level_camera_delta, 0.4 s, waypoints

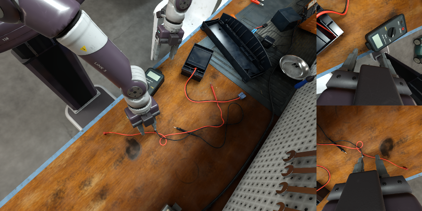R -3 583 163, 16 95 -25, -86 2 -51, 36. L 58 578 475, -16 95 -28, -93 -24 -27, 66. Camera 693, 6 92 39, 100 -6 0

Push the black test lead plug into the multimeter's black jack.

R528540520492480497500 L500535505488563482500
